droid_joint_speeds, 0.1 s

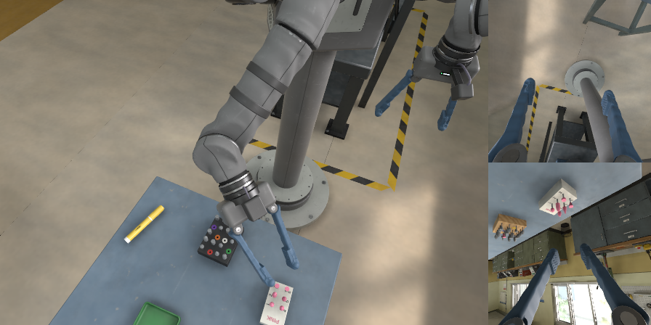R joints 119 -20 144 97 107 72 -142, 719 -219 163, 71 40 -58, -49 87 0, 40. L joints 106 38 -89 119 -111 114 -158, 416 120 230, 0 0 -100, -37 -93 0, 124. Camera 860 -294 734, -56 4 -83, 7 100 0

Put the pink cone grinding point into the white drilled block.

[0.03, -0.01, -0.01, 0.05, -0.02, 0.03, -0.02, 0.68, 0.00, 0.00, 0.00, 0.00, 0.00, 0.00, 0.00, 0.00]
